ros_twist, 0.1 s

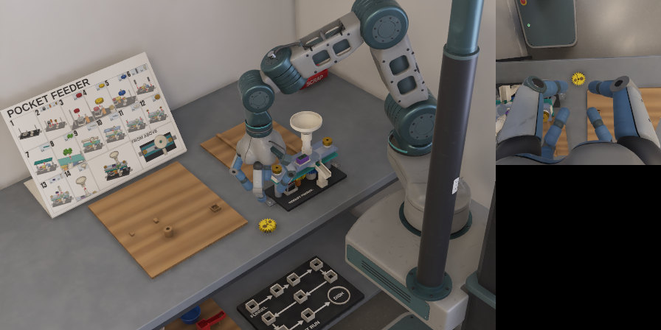R 374 233 137, 0 -1 -100, 74 67 -1, 55, tips 0 -38 158, 37 0 157, 0 36 157, -37 0 157. Base. Camera -590 934 1148, 65 -44 -62, -61 -79 -8

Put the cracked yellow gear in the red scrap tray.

twist: {linear: {x: 0.003, y: 0.005, z: -0.221}, angular: {x: 0.00, y: 0.00, z: 0.00}}
gripper: {position: 0.056}
thumb: {thumb_x: 0.000, thumb_y: 0.000, thumb_z: 0.000}
index: {index_x: 0.000, index_y: 0.000, index_z: 0.000}
middle: {middle_x: 0.000, middle_y: 0.000, middle_z: 0.000}
ring: {ring_x: 0.000, ring_y: 0.000, ring_z: 0.000}
cmd_vel: {linear: {x: 0.000, y: 0.000}, angular: {z: 0.00}}
